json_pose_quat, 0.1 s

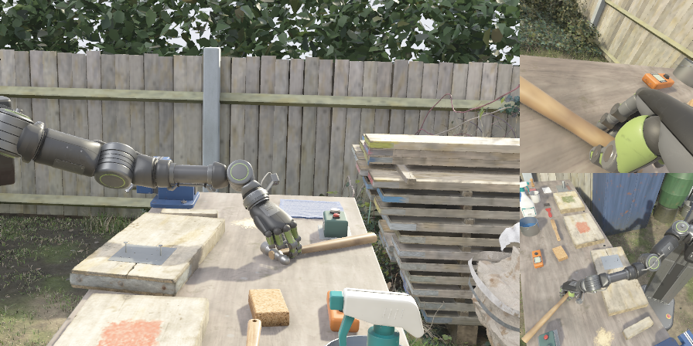R 546 -601 19, 25 -15 -96, -19 -98 10, 20, tips 16 32 113, 26 68 114, 7 68 114, -12 46 60, -25 44 55. Camera -514 -1638 537, 66 72 -22, 74 -67 3
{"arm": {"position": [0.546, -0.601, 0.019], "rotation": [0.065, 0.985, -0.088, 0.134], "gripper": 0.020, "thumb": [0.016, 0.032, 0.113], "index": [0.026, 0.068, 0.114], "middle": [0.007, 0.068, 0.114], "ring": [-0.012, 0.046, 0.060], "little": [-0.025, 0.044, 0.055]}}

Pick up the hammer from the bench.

{"arm": {"position": [0.543, -0.600, 0.019], "rotation": [0.064, 0.986, -0.088, 0.129], "gripper": 0.005, "thumb": [0.017, 0.042, 0.110], "index": [0.025, 0.063, 0.113], "middle": [0.006, 0.063, 0.112], "ring": [-0.012, 0.046, 0.058], "little": [-0.025, 0.044, 0.053]}}
